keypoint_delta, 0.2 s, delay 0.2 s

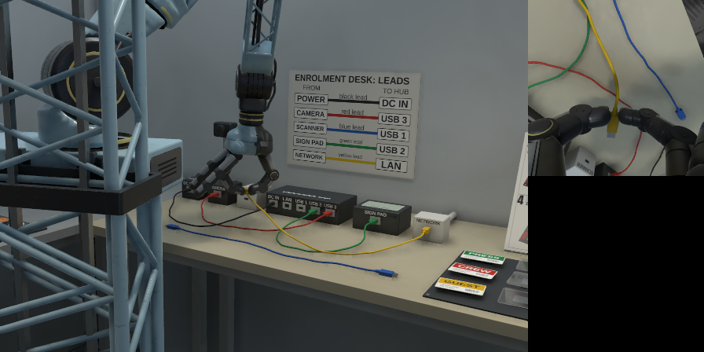R -40 320 1394, -6 100 5, -95 -4 -31, 8, tips 0 -19 157, 30 126 156, 0 12 160, -30 126 155. Camera 419, 0 19 98, 100 -2 0

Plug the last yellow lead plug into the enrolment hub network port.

R536524547503500496516501519t500514493i500500500m500478487
